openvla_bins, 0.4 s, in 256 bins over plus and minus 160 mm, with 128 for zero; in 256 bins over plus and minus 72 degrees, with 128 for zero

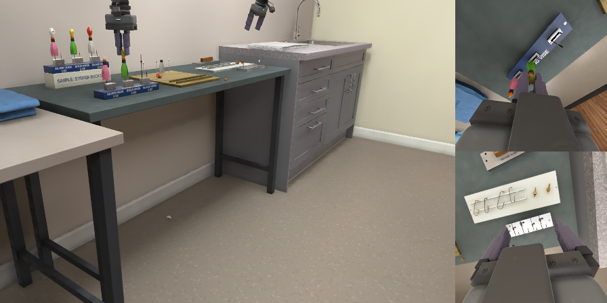R 138 -683 2001, -30 80 52, 61 -26 75, 94. L -366 -351 1276, -3 93 36, 100 5 -4, 15. Base. Camera 1099, 3 -94 -35

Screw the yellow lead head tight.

128 128 128 128 128 128 255 128 128 128 125 208 158 0 128 128 128
